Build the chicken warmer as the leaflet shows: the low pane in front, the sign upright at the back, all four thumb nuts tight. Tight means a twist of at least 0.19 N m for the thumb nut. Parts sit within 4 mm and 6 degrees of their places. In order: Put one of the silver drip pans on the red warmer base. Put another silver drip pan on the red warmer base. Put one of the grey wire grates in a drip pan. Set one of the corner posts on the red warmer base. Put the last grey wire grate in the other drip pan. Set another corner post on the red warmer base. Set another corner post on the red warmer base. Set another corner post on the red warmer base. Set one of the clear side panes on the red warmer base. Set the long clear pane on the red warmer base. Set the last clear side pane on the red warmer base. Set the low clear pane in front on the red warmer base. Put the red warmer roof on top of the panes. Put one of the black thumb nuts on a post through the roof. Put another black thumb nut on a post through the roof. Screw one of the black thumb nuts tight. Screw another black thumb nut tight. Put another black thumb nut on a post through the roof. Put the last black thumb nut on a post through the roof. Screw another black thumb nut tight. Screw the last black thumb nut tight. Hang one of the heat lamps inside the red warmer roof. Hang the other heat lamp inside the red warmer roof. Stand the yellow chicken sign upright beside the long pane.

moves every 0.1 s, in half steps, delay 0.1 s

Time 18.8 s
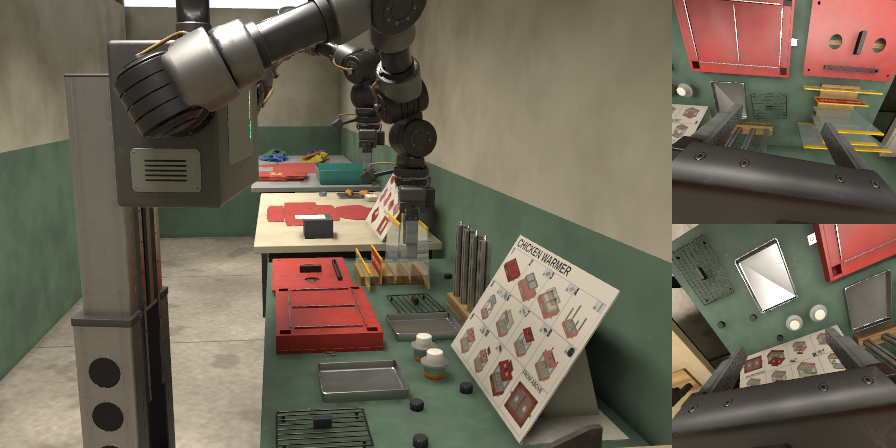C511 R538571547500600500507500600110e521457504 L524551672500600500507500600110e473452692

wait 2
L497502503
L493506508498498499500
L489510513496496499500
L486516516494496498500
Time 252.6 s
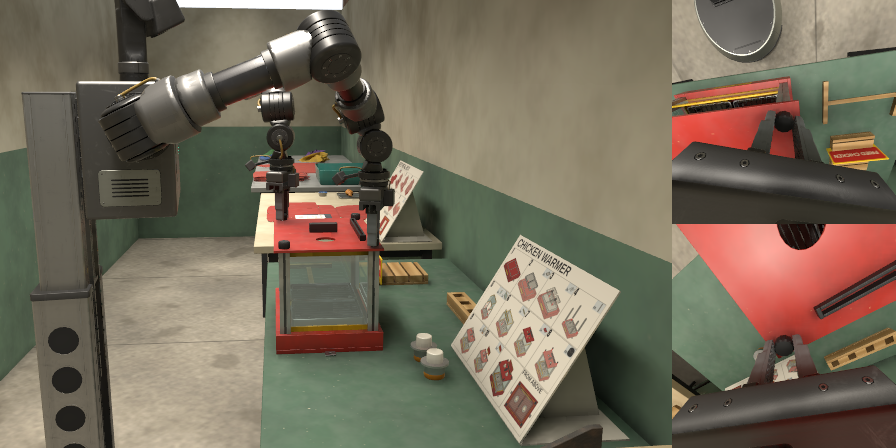C511 R523578591500600500521500598025e498475543 L466578665500600500527500596025e454480718

hold
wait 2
R500500500500546500500 L500500500500544500500
R500500500500590500500 L500500500500590500500e500500500
R500500500500608500500 L500500500500610500500
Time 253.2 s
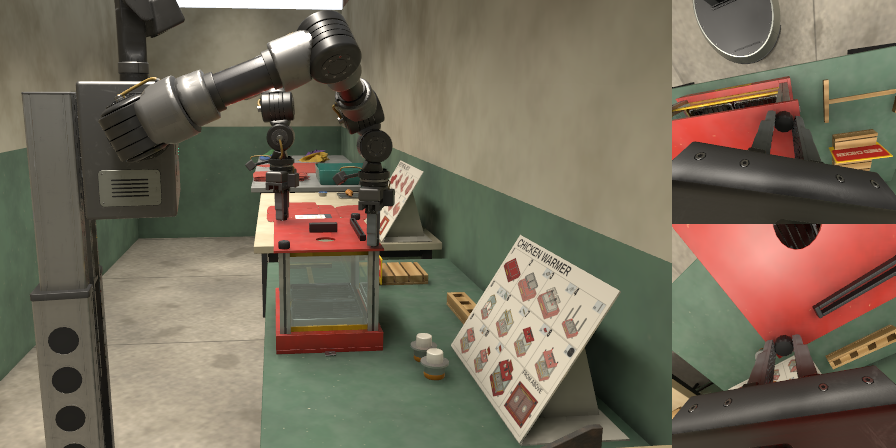C511 R523578591500600500543500590025e499477542 L466578666500600500548500588025e454480718

R498500499500610500500 L500500500500610500500
R498500499500610500500 L500500500500610500500e500496497
R498500499500610500500 L498500499500610500500
R498500499500608500500 L498500499500608500500
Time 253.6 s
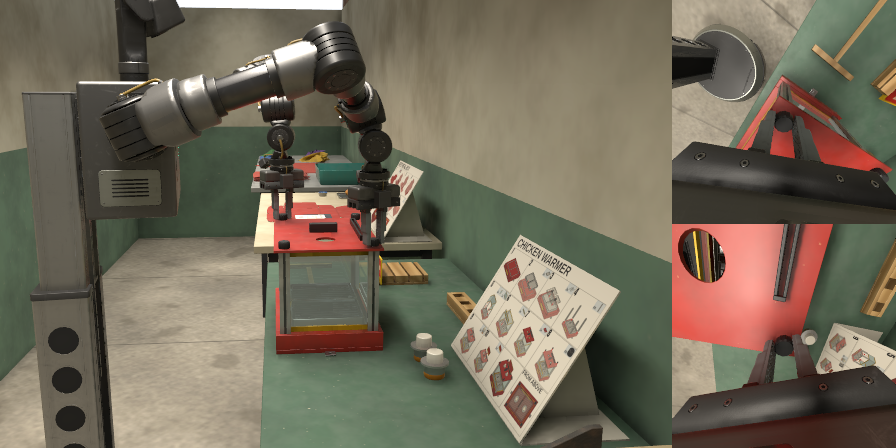C511 R523578591500600500595500531025e501482539 L466578666500600500597500525025e454480718

R500500500500610500500 L498500499500610500500
R500500500500612500500 L498500499500612500500e501498498
R498500499500610500500 L498500499500610500500
R498500499500608500500e505516494 L498500499500610500500
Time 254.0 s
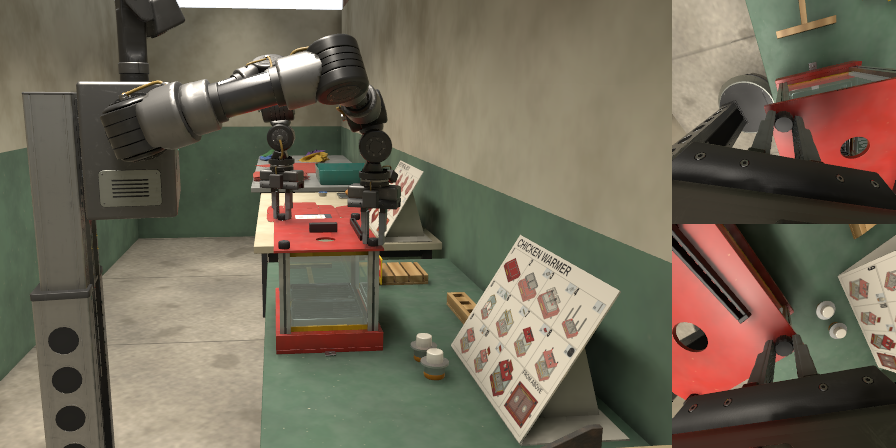C511 R523578591500600500587500452025e502487537 L466578666500600500585500447025e454480718

R498500499500610500500e500500497 L498500499500610500500
R498500499500610500500 L498500499500610500500
R498500499500610500500e500498500 L498500499500610500500e500498500
R498500499500610500500e499494502 L498500499500610500500
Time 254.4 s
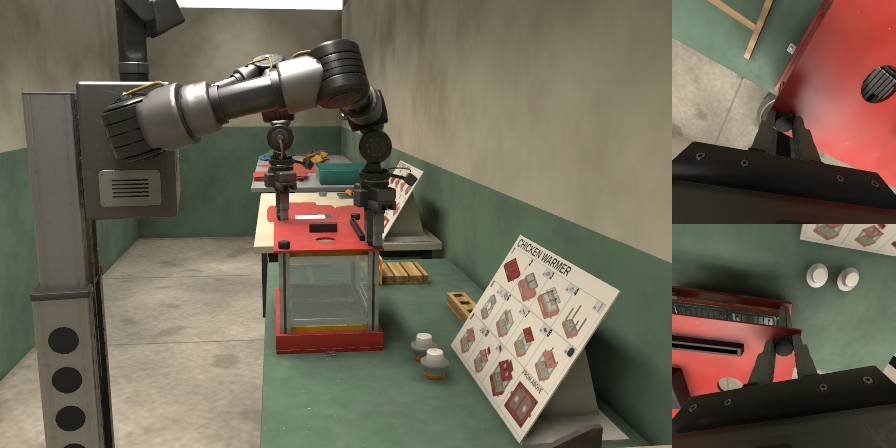C511 R523578590500600500525500403025e502488536 L466578665500600500519500402025e454481718

R498500499500610500500 L497500500500612500500
R499500502500610500500e499498502 L499500502500612500500
R500500500500610500500 L499500502500610500500
R499500502500610500500e499496504 L499500502500608500500e500498500
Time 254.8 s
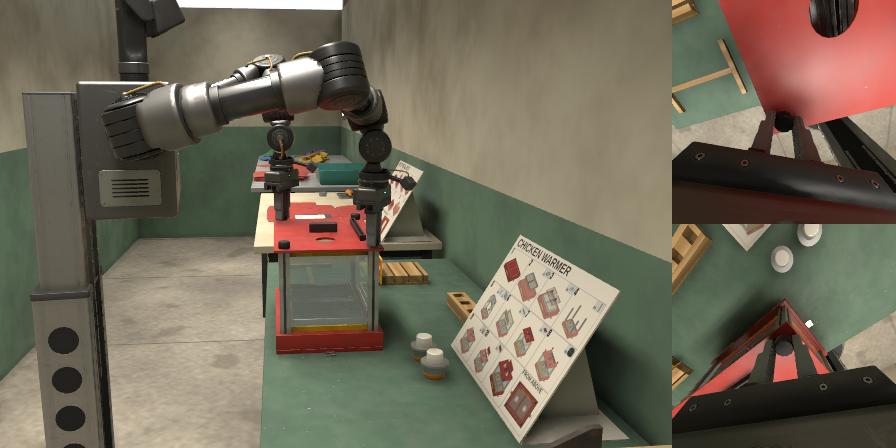C511 R523578590500600500446500416025e503488536 L466578665500600500441500419025e454481719

R500500500500610500500 L499500502500610500500
R500500500500612500500e499496504 L499500502500612500500
R500500500500610500500e498492503 L500500500500610500500
R500500500500610500500 L499500502500610500500
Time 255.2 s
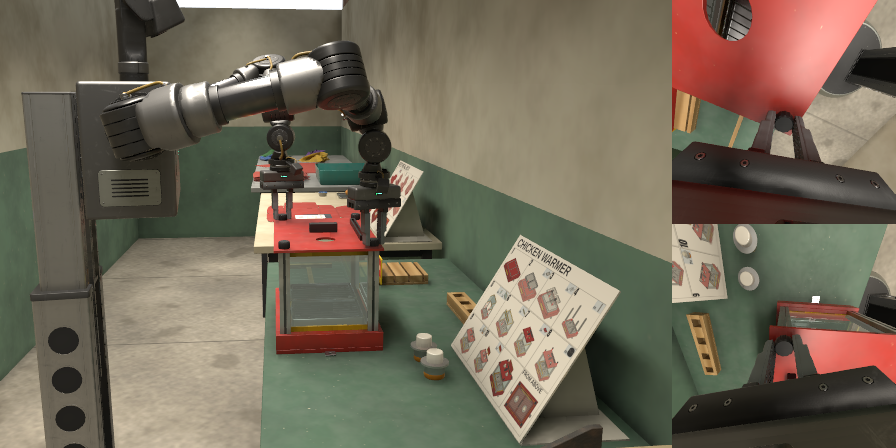C511 R523578590500600500402500482025e502487537 L466578665500600500401500488025e454481718

R500500500500610500500e500500503 L499500502500610500500e498496499
R500500500500612500500 L500500500500612500500
R499500502500610500500e500500503 L500500500500612500500
R500500500500610500500e499496504 L500500500500610500500
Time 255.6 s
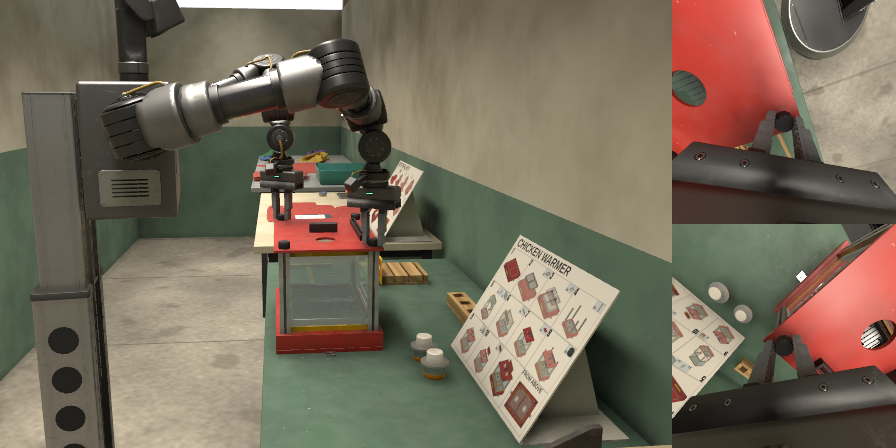C511 R523578590500600500419500559025e503488537 L466578665500600500423500564025e454481718

R500500500500604500510 L500500500500602500510
R500500500500566500509 L500500500500564500500
L500500500500524500500
hold
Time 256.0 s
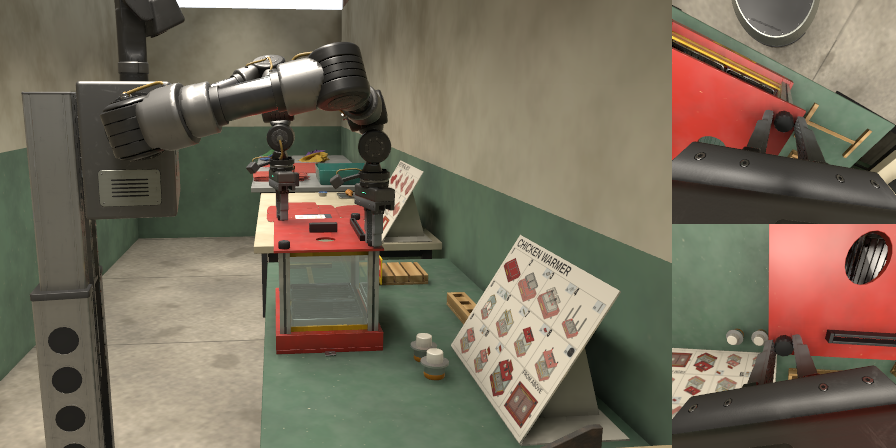C511 R523578590500600500467500594034e503489536 L466578665500600500472500596035e454481719

R499500502500492500500 L500500500500492500500
R499500502500454500500 L500500500500454500500
R500500500500414500500e494480508 L500500500500414500500e498496499
R498500499500396500500 L498498499500396500500
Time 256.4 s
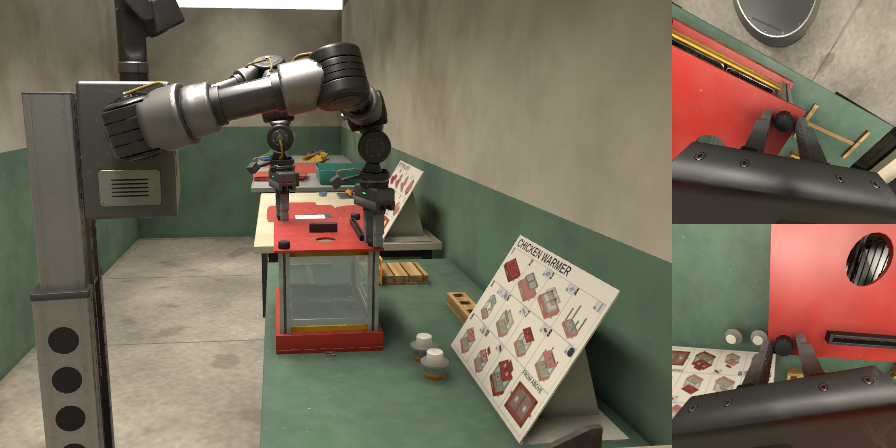C511 R523578591500600500446500584034e502487537 L466578666500600500452500588035e454481719

R498498499500392500500 L498498499500392500500
R500498500500392500500 L500500500500392500500
R500500500498392499500e493476513 L500500500500392500500e500496500
R500500500498390499500 L500500500500390500500
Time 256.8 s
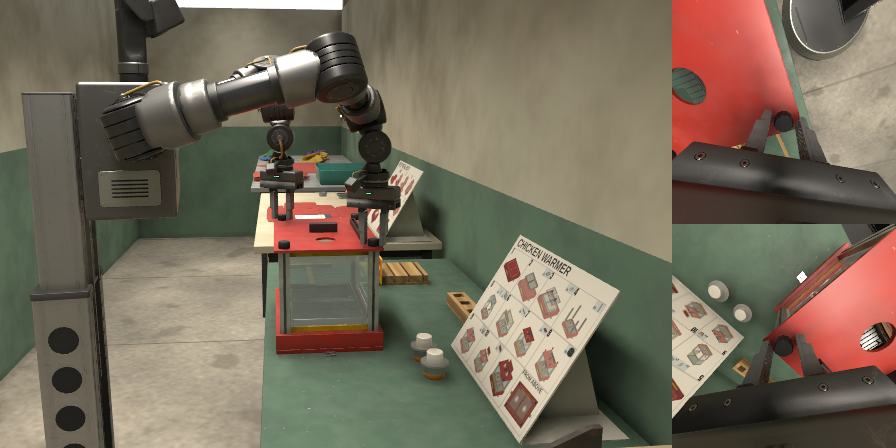C511 R523578590500600500402500520034e501483539 L466578665500600500403500526035e454481719

R500500500500390500500 L500500500500390500500
R500498500500390500500e492476511 L500500500500390500500e498498499
R500498500500390500500e495488506 L500500500500390500500
R500498500500392500500 L500500500500392500500
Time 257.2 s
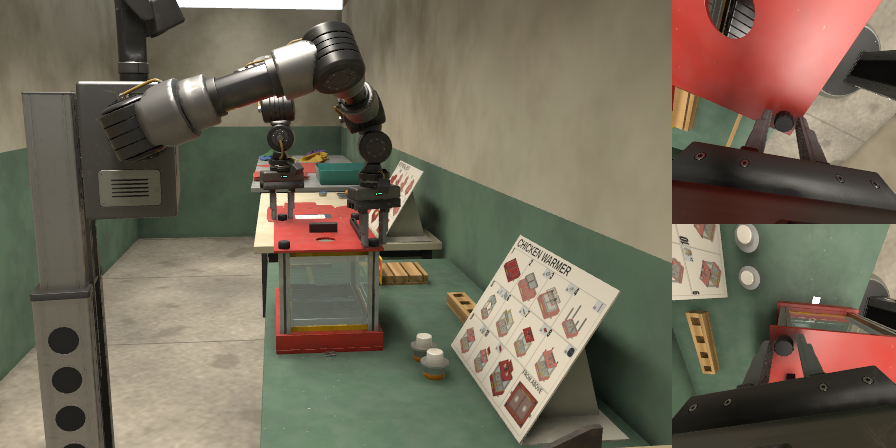C511 R523578591501600500418500442034e500479541 L466578665500600500415500448035e454481718

R500502500500392500500e502504497 L500500500500390500500
R500500500500392500500 L500498500500392500500
R500500500500392500500e500500500 L499500502500392500500e500496497
R500498500500390500500 L497500500500392500500
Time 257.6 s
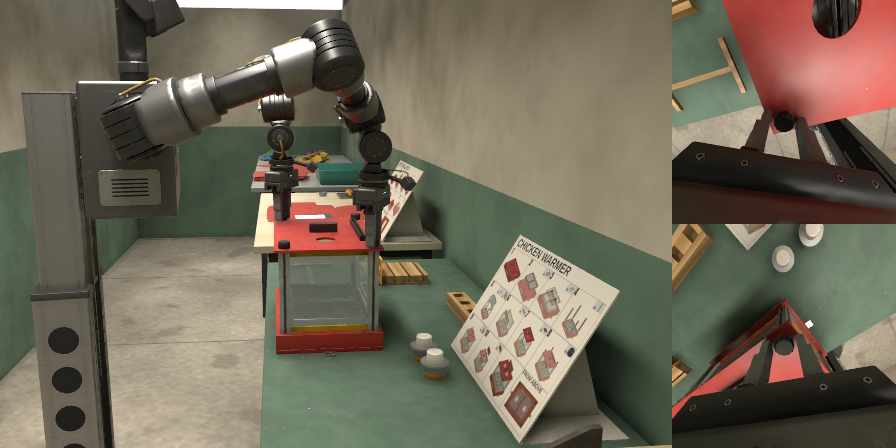C511 R523578590500600500485500401034e500478541 L466578665500600499479499402035e454481719

R498500499500390500500e501504498 L498500499500390500500
R498500499500392500500 L500498500500392500500
R500500500500392500500e501504498 L500500500502392501500
R500500500500392500500 L500500500502392501500
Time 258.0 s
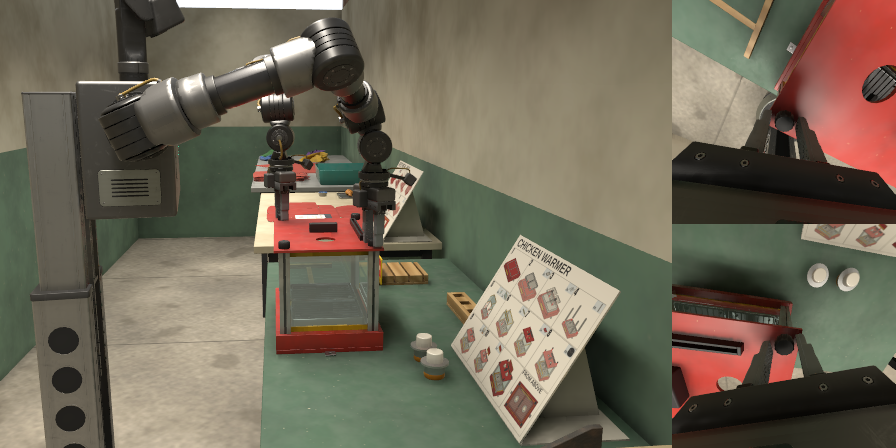C511 R523578590500600500562500422034e500478541 L466578666500600500557500418035e454481719

R500500500500392500500e499498502 L500500500500392500500e501496496
R500498500500392500500e501502498 L500500500500392500500
R500500500500390500500 L498500499500390500500
R500500500500392500500e500502500 L498500499500390500500
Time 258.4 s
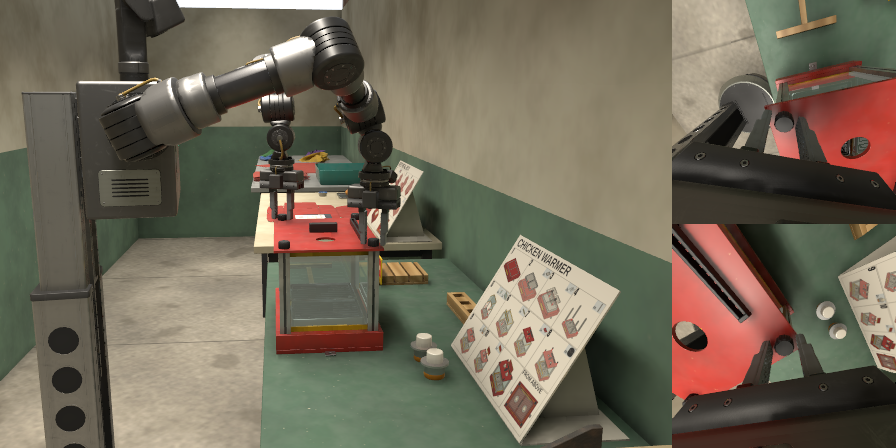C511 R523578591500600500600500490034e499478541 L466578666500600500599500484035e454480718

R500500500500390500500 L500500500500390500500
R500500500500392500500e501504498 L500498500500392500500
R500498500500392500500 L500498500500392500500
R498500499500390500500 L500500500500390500500e500494497
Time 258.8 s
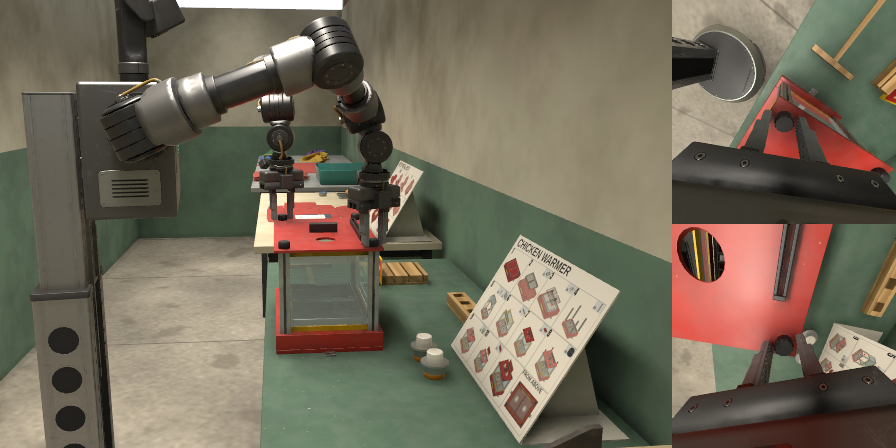C511 R523578591500600500576500566034e499478541 L466578666500600500579500561035e454481718

R498500499500398500500 L500500500500398500500
R500500500500432500500 L500500500500432500500
R500500500500470500466 L498500499500470500465
R500500500500488500500 L500500500500490500500
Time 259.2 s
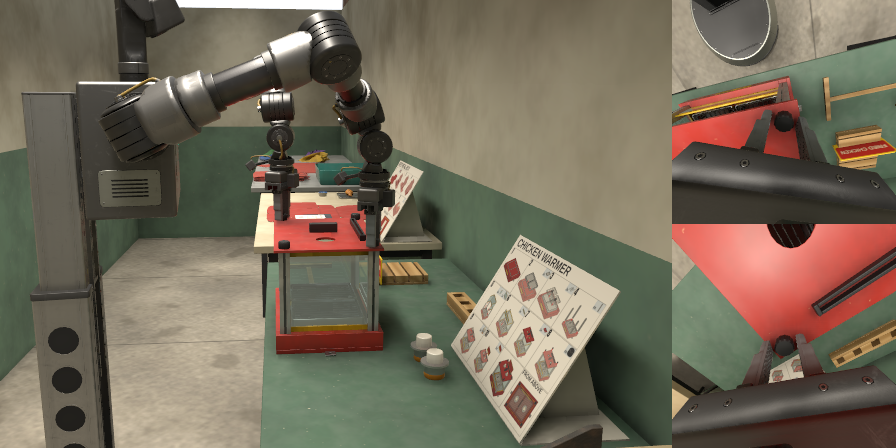C511 R523578590500600500524500597034e498475543 L466578665500600500530500595035e454480718

R500500500500492500500 L500500500500494500500
hold
L500500500500498500500
hold
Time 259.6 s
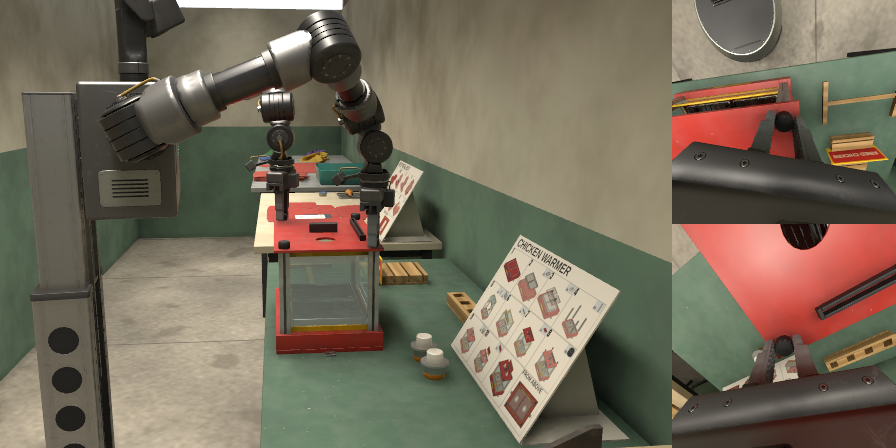C511 R523578590500600500520500598025e498475543 L466578665500600500527500596025e454480718

hold
hold
hold
R500498500500546500500 L500500500500546500500
R500498500500592500500 L500500500500592500500e500498500
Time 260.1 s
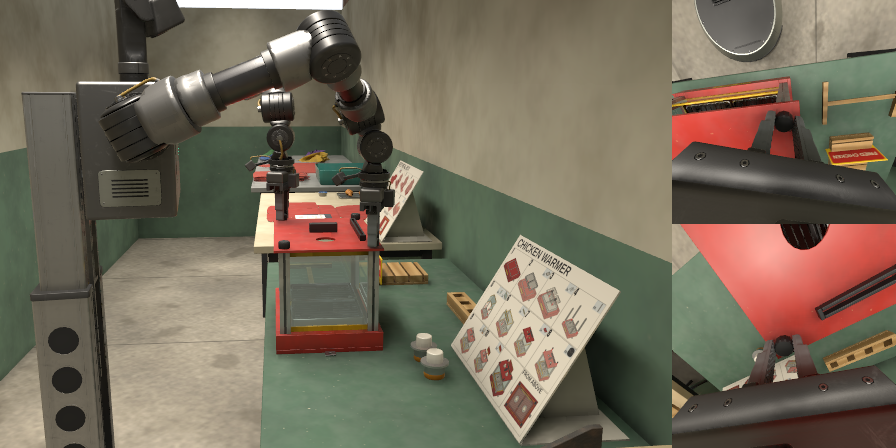C511 R523578591500600500532500595025e498476542 L466578666500600500538500592025e454481718

R500498500500610500500 L500500500500610500500
R500498500500610500500 L500500500500610500500
R500498500500610500500 L500500500500608500500e501498496
R498498499500610500500 L498500499500610500500
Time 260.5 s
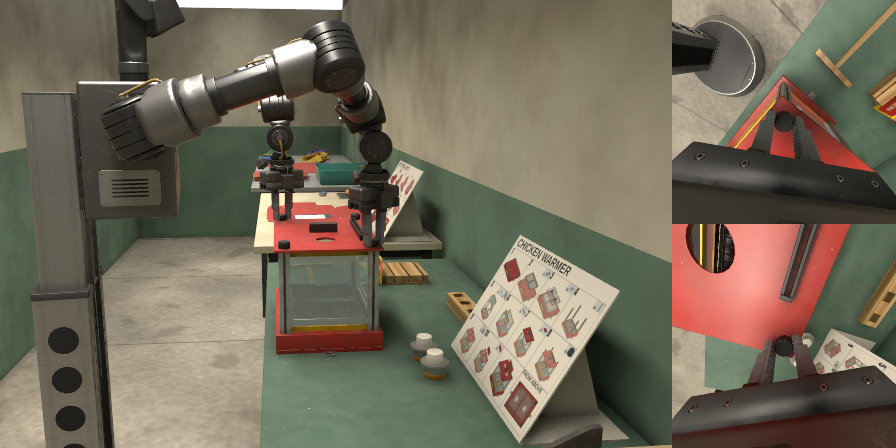C511 R523578591500600500591500541025e500481540 L466578666500600500593500536025e454480718

R498498499500610500500 L498500499500612500500
R498498499500610500500 L498500499500612500500
R498498499500610500500 L498500499500610500500e501498498
R498498499500610500500 L498500499500610500500
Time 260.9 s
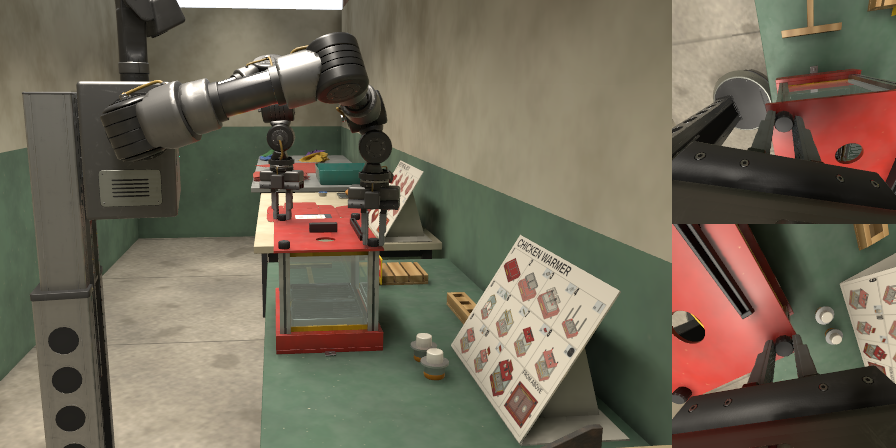C511 R523578591500600500592500462025e502486537 L466578666500600500590500456025e454480718

R498498499500610500500 L498500499500610500500
R498498499500610500500e500502500 L500500500500610500500
R498498499500610500500e498492503 L498500499500610500500
R497498500500610500500 L497500500500610500500
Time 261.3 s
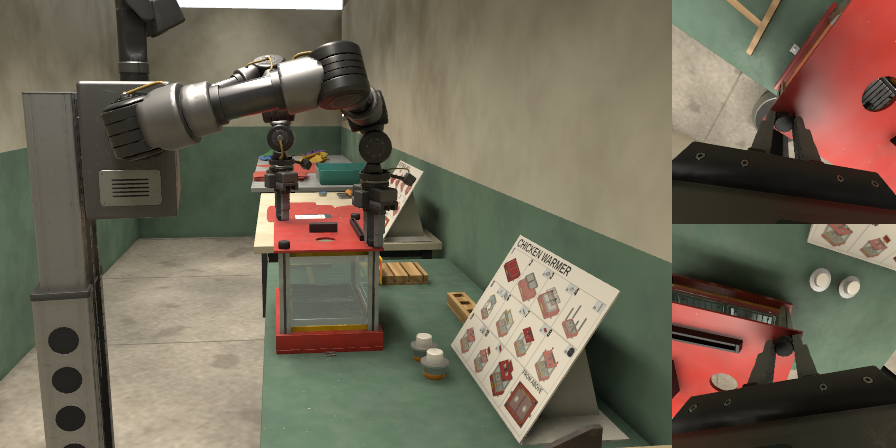C511 R523578590500600500535500407025e502487537 L466578665500600500529500404025e454481719

R497498500500612500500e500500500 L500500500500612500500e500496497
R498498499500610500500 L500500500500612500500
R497498500500610500500e499494502 L497500500500610500500
R499498502500610500500 L499500502500610500500
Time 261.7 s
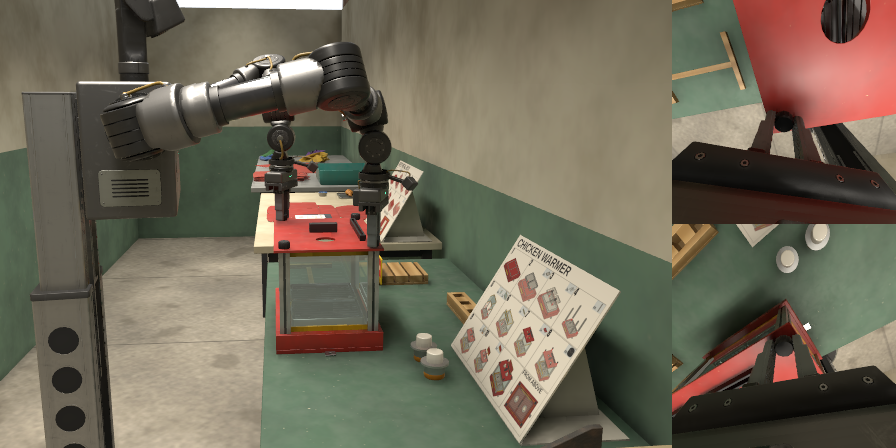C511 R523578590500600500455500411025e503488537 L466578665500600500449500414025e454481718

R499500502500610500500e499496502 L500500500500610500500
R498498499500612500500e497492500 L500500500500610500500
R500498500500612500500 L500500500500610500500
R500498500500610500500e499498502 L500500500500610500500e500494500
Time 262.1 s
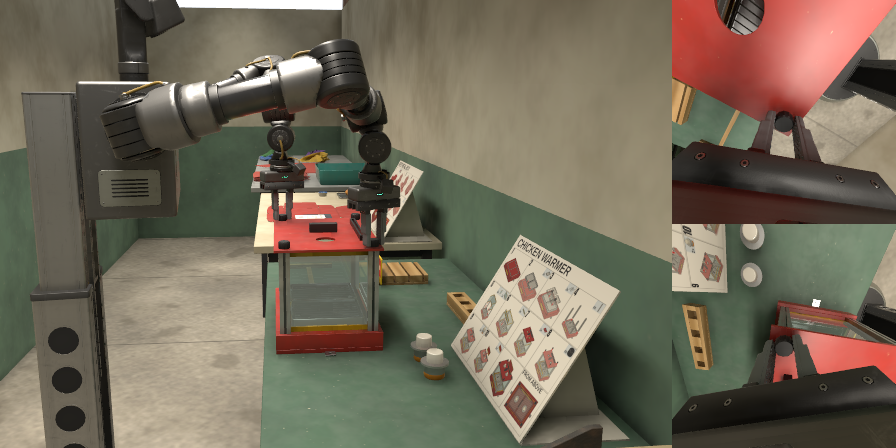C511 R523578590500600500404500472025e503488536 L466578665500600500402500478025e454482719

R500498500500610500500 L500500500500610500500
R499498502500610500500e499496504 L499500502500612500500
R500498500500610500500e499496502 L499500502500610500500
R500498500500610500500e500502500 L500500500500610500500
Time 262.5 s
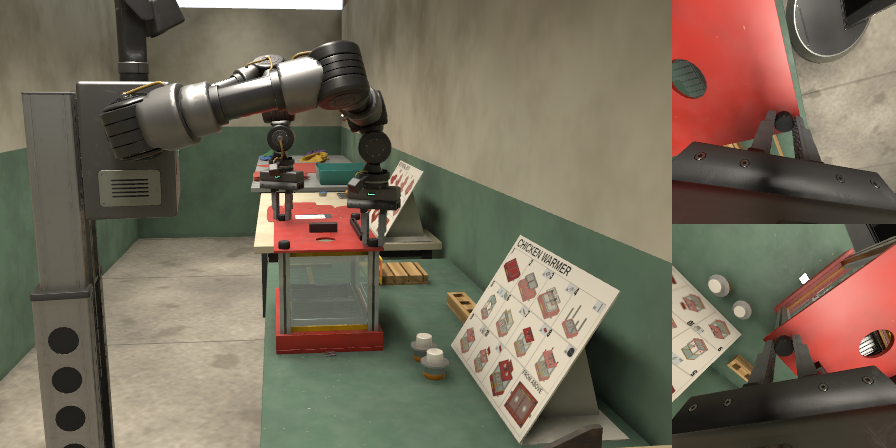C511 R523578590500600500414500550025e503488537 L466578665500600500417500556025e454481718

R500498500500610500500e499496502 L500500500500612500500
R500498500500604500510 L500500500500604500510
R500498500500566500509 L500500500500564500509
R500500500500524500500 L500500500500524500500
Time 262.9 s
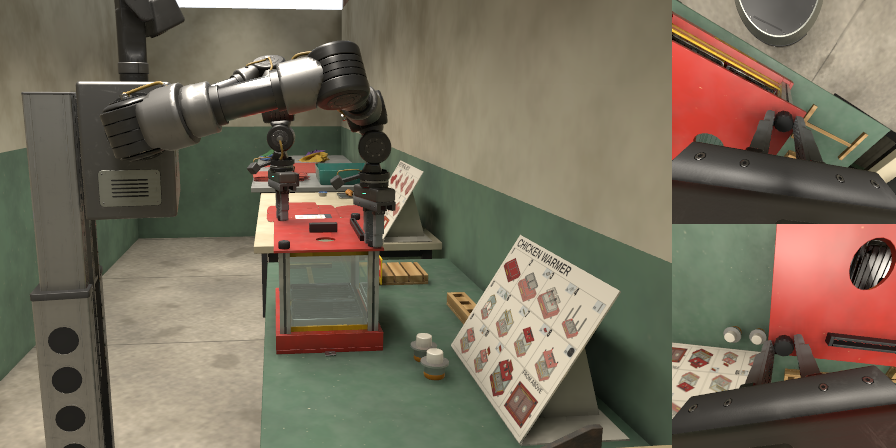C511 R523578591500600500465500594035e503489537 L466578666500600500471500596035e454481718

hold
R498500499500492500500 L498500499500494500500
R498500499500456500500 L498500499500462500500
R500500500500416500500e495480506 L500498500500430500500e499498502
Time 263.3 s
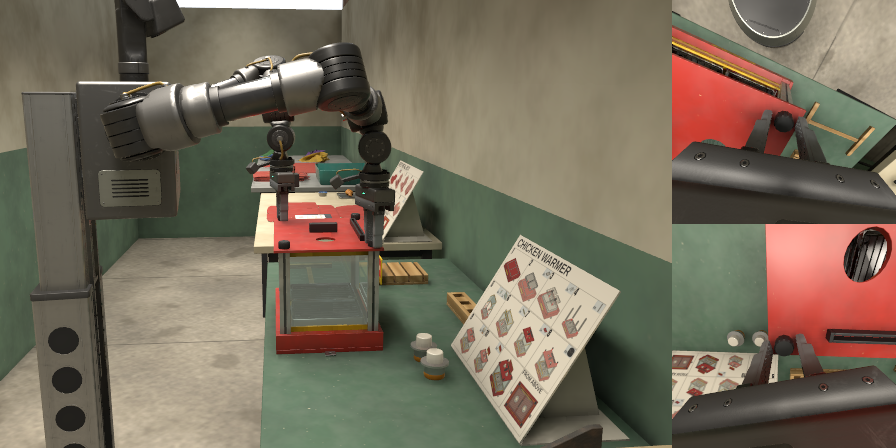C511 R523578590500600500455500589034e503488536 L466578665500600500463500593034e455482718

R500500500500398500500 L500498500500414500500
R499498502500396500500 L499500502500410500500e498494499
R499498502500396500500 L498500499500412500500
R500498500500394500500 L500500500500412500500
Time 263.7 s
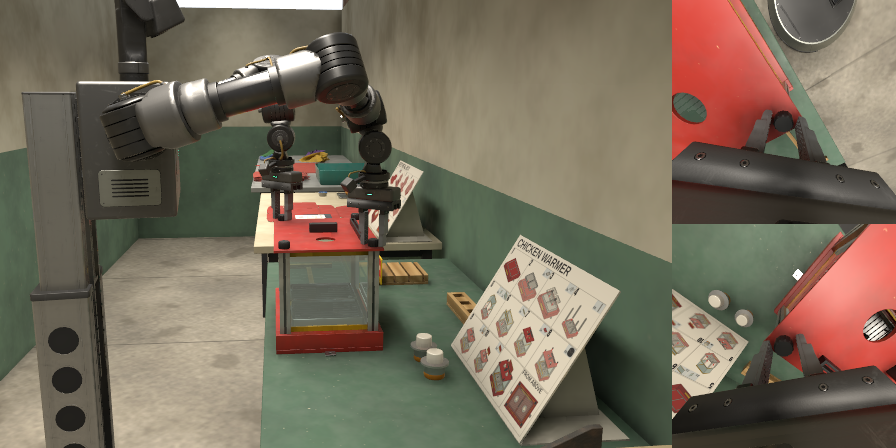C511 R523578591500600500406500533034e501484538 L466578665500600500414500551034e454481718

R501500498500394500500e492476511 L500500500500410500500
R500500500500394500500 L500500500500410500500
R500498500498396499500 L500500500500412500500e500494497
R498500499500396500500e498492503 L500500500501412498500
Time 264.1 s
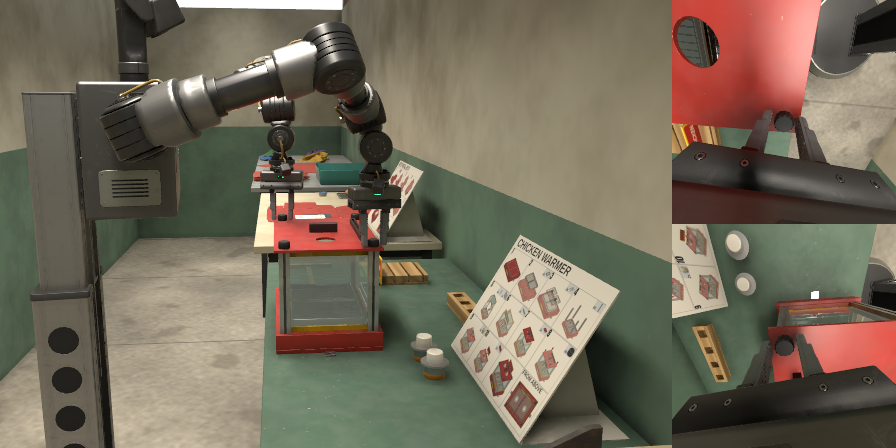C511 R523578591500600500410500457034e500479541 L466578665499600500401499488034e454481718

R500500500500394500500 L500498500501412498500
R501500498500394500500e500500497 L498498499500410500500
R500498500500394500500 L500500500500410500500
R499500502500396500500e501502496 L500500500500412500500
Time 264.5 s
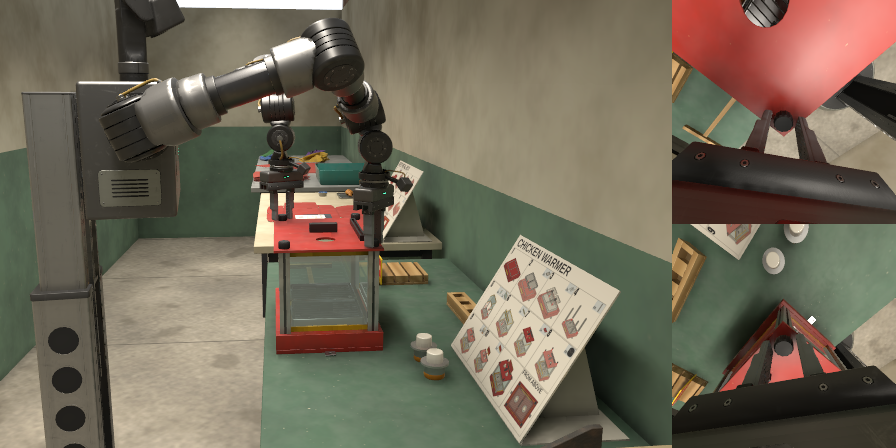C511 R523578590500600500467500406034e499478541 L466578665500600500430500429034e454481718

R499500502500394500500e502504497 L500500500500412500500
R500500500500394500500 L500500500500412500500
R501500498500394500500e500500497 L500500500501412498500
R498500499500394500500 L500500500501410498500
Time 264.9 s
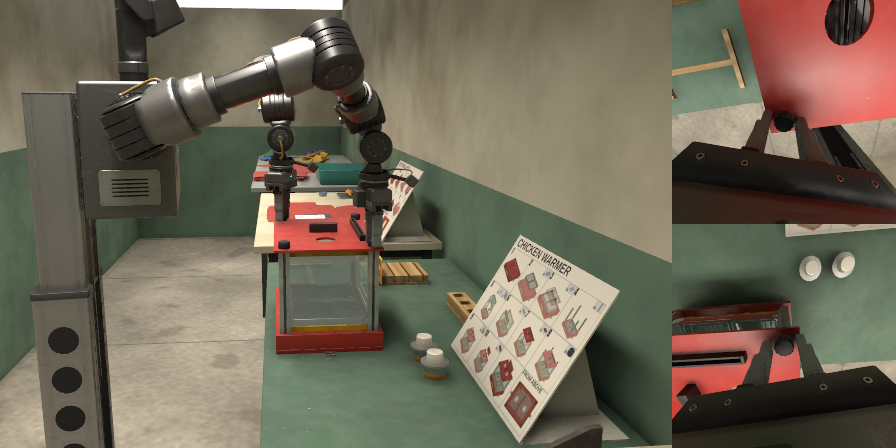C511 R523578591500600500544500410034e500479541 L466578666500600500488500401034e454481718

R498500499500396500500e502504497 L498500499500410500500e498496499
R500498500500396500500 L498500499500412500500
R500500500500396500500e501502498 L500498500500412500500
R500500500500394500500 L500498500500412500500
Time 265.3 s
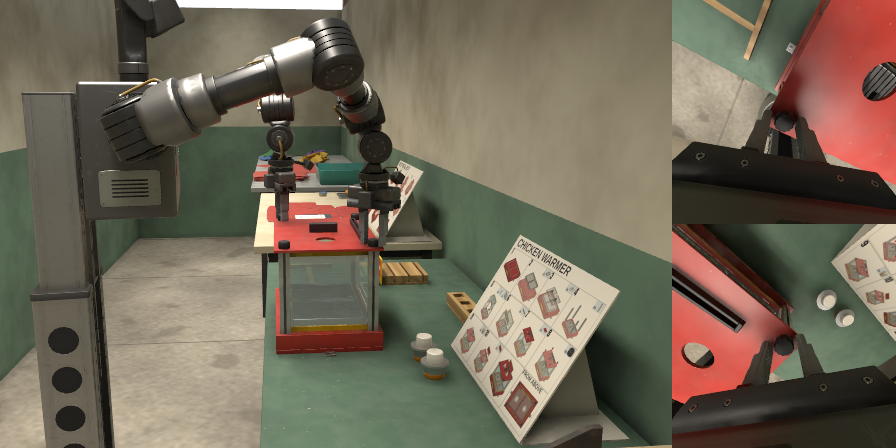C511 R523578590500600500594500466034e500478541 L466578665500600500551500414034e454481718

R500500500500394500500e502504497 L500500500500410500500
R500498500500394500500 L500500500500410500500
R500500500500394500500e500502500 L500500500500412500500e498496499
R500500500500394500500 L500500500500412500500
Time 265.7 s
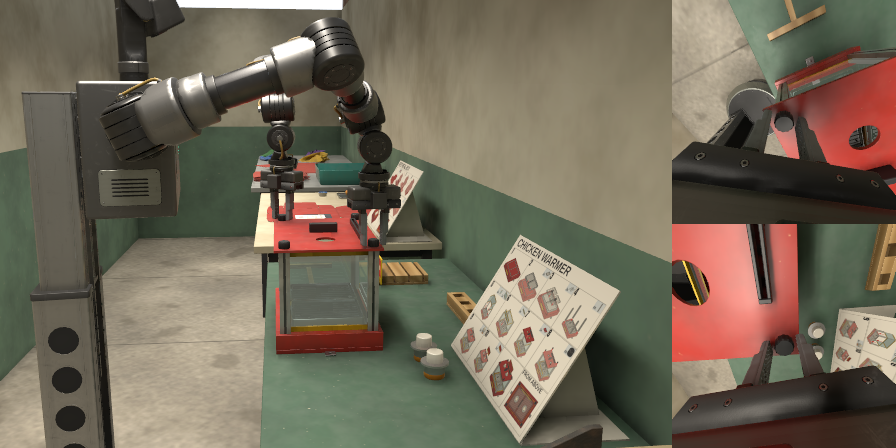C511 R523578590500600500590500543034e500478541 L466578665500600500593500464034e454481718

R500500500499394502500 L498500499500412500500
R500498500499400502500 L500500500500416500500
R499500502500436500500 L499500502500444500500
R500500500500472500466 L499500502500474500466e498494499
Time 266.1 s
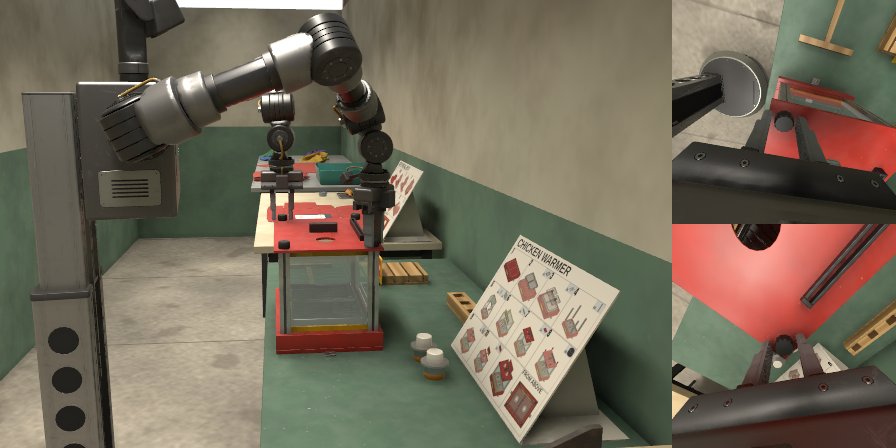C511 R523578591500600500544500590034e498476543 L466578666500600500598500519034e454481718

R498500499500490500500 L498500499500490500500
R500500497500494500500 L501498498500494500500
R501500498500496500500 L500498497500496500500
hold
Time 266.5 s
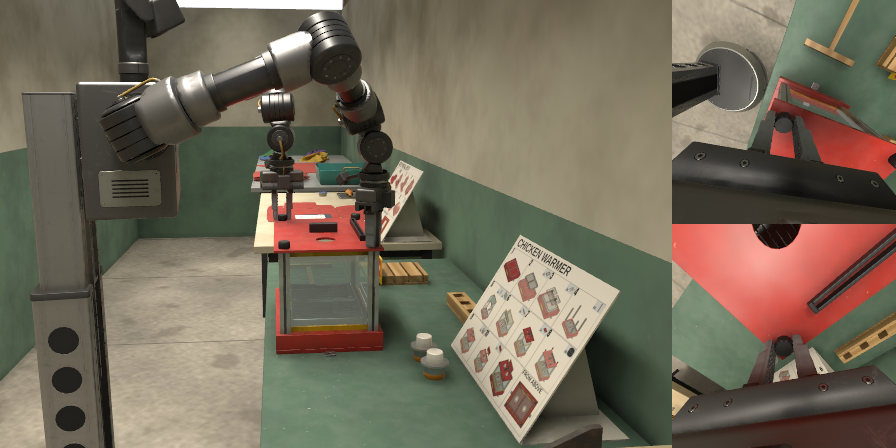C511 R523578591500600500539500592025e498475543 L466578666500600500597500525025e454480718

hold
hold
hold
R500500500500542500500 L500498500500534500500
R500500500500586500500 L500498500500568500500
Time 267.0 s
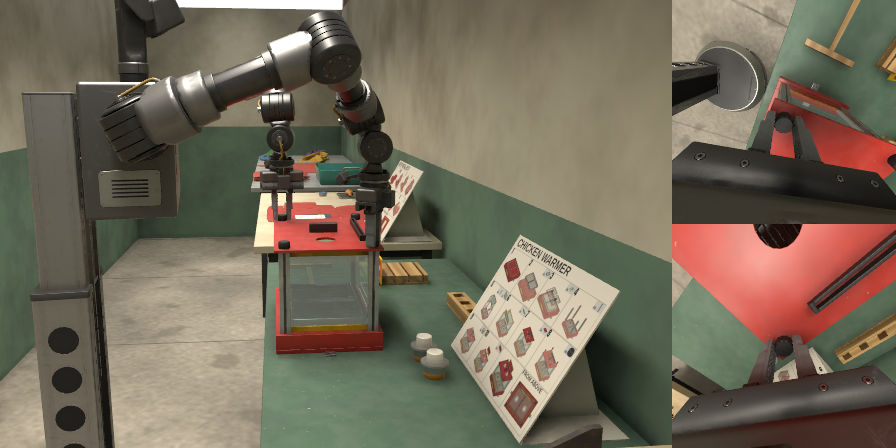C511 R523578591500600500549501587025e499476543 L466578666500600500599500516025e454481718

R500500500500604500500 L500498500500584500500
R501500498500604500500 L498498499500582500500e500496500
R500500497500604500500 L498498499500582500500
R500500497500602500500 L498498499500582500500
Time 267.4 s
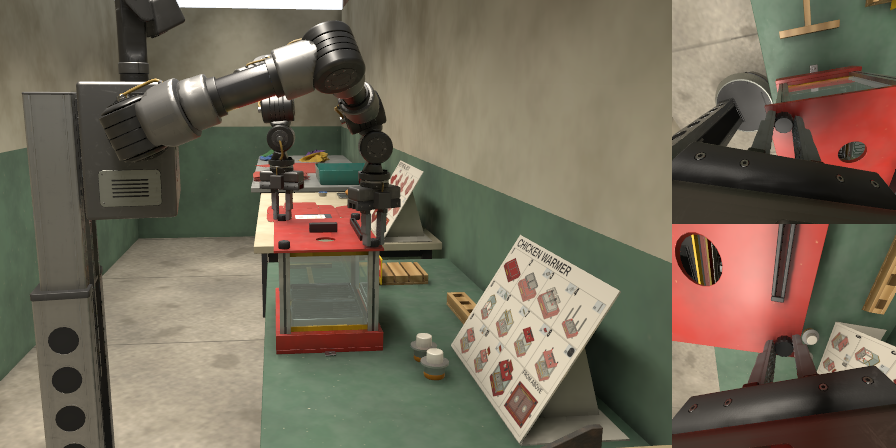C511 R523578591500600500596500529025e501481540 L466578666500600500590500457025e454481718

R498500499498604499500 L498498499500584500500
R498500499498604499500 L498498499500584500500e498496499
R498500499500602500500 L498498499500582500500
R498500499500604500500 L498498499500582500500
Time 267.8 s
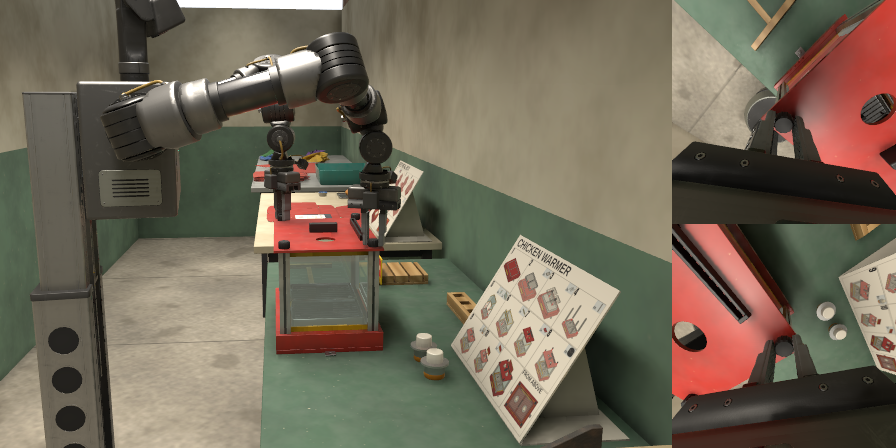C511 R523578591500600500589500454025e502486537 L466578666500600500548500412025e454481718

R498500499498604499500 L497498500500584500500
R498500499498604499500e501504498 L497498500500582500500e498494499
R498500499500604500500e499496502 L497498500500582500500
R498500499500602500500 L497498500500582500500
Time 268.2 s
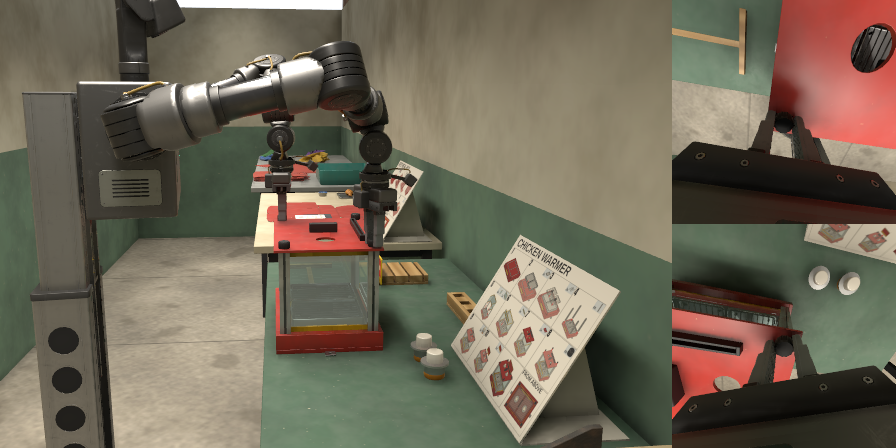C511 R523578591500600500531500405025e503488537 L466579665500600500489500401025e454480718

R498500499498604499500e499496502 L497498500502582501500
R497500500498604499500 L497498500502582501500
R497500500500602500500e500500503 L499498502500582500500
R497500500500602500500e499496504 L499498502500582500500
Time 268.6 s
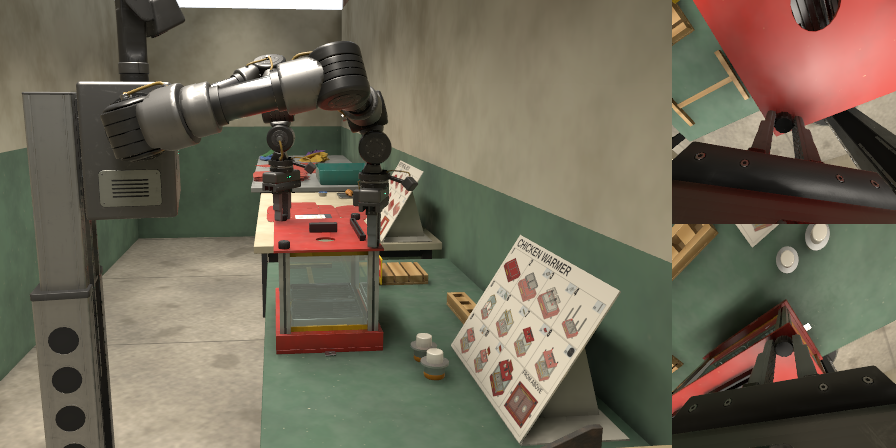C511 R523578590500600500456500410025e503488536 L466579665500600500433500425025e454481718

R497500500500602500500e499496504 L499498502500582500500
R497500500500604500500e499496502 L499498502500584500500
R499500502500604500500 L499498502500582500500
R499500502500598500500e502506501 L499498502500578500500
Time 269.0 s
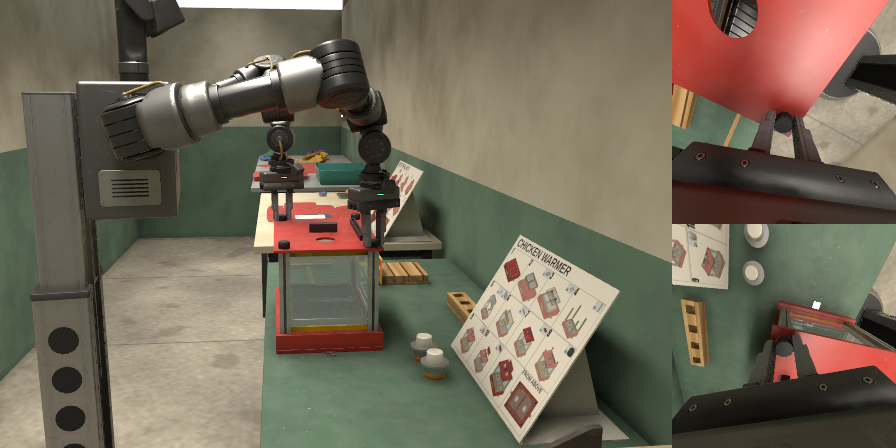C511 R523578590501600500406501466025e503488537 L466579665500600500403500478025e454481718

R499500502500560500500 L499498502500548500500
R499500502500524500500
hold
hold
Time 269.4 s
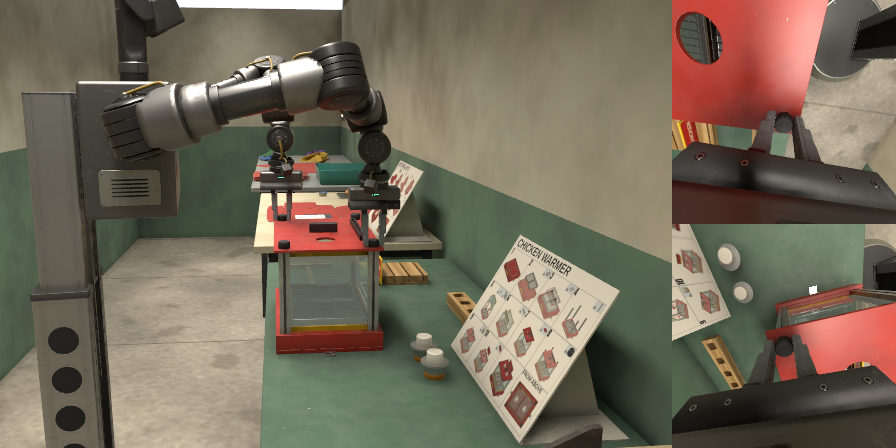C511 R523578590500600500400500492025e503488537 L466579665500600500400500499025e454482719

R499500502500528500500 L500498503500538500500
R499500502500556500500e499496502 L500498503500576500500e498496499
R499500502500568500500e496488505 L499498502500590500500
R499500502500566500500 L500498500500586500500
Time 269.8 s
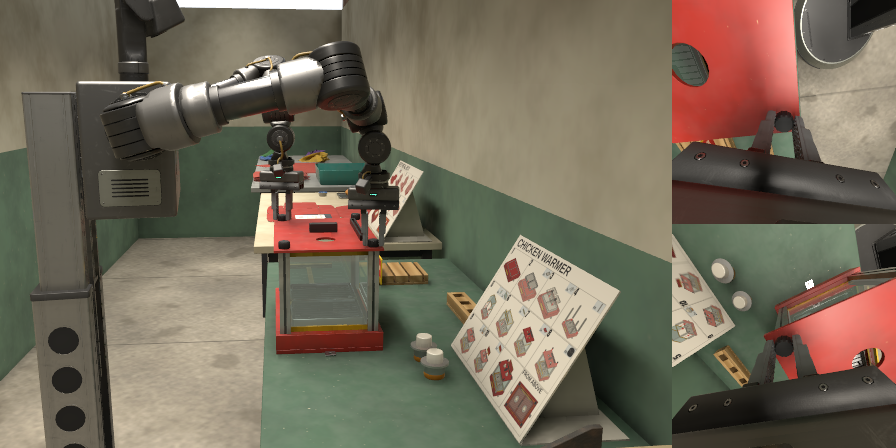C511 R523578590500600500403500523025e502487537 L466579665500600500408500540025e454481719

R499500502500544500500 L500498500500556500500
L500498500500522500500
hold
hold
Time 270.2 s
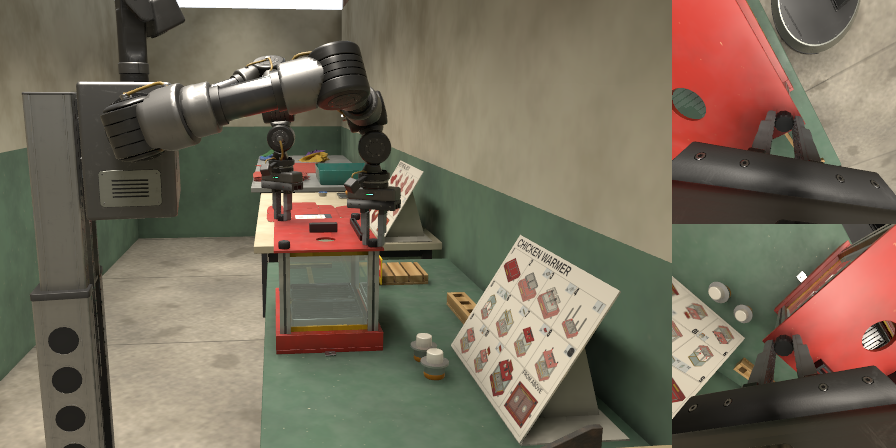C511 R523578591500600500409501541025e503488537 L466579665500600500421500561025e454482719

R500500500500502500511 L498498499500502500511
hold
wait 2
L500500500
hold
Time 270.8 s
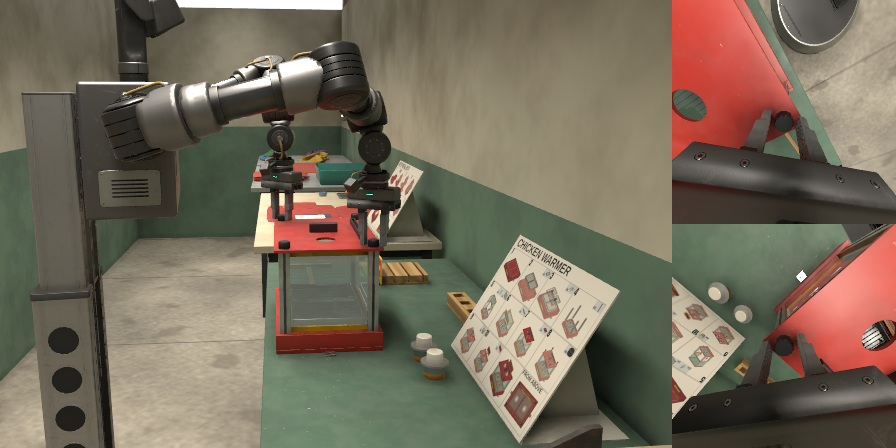C511 R523579590500600500409501542036e503488537 L466578665500600500421500562036e454481719

R500496500 L499498502
R498478499 L499480502
R501460496500500500516e491464496 L500462503500500500483
R513450482e487456488 L507452510501496498500
R526452464e488464476 L518454523500490500500
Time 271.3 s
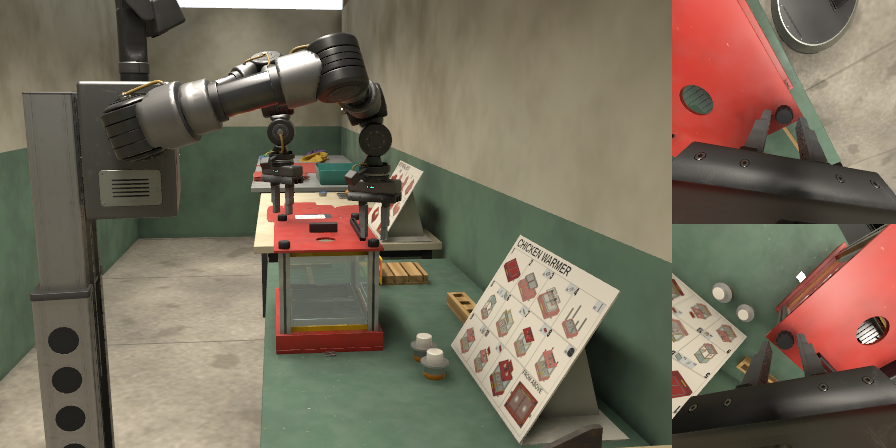C511 R524572589501600500409501542039e501482536 L467572666500600500421500561031e451477720

R541468446e491480464 L534466542500486500500
R552488434e497496460 L548486557500484500500
R555520431e503516462 L555516564500484500500
R552548434e507532470 L555540564500482500500
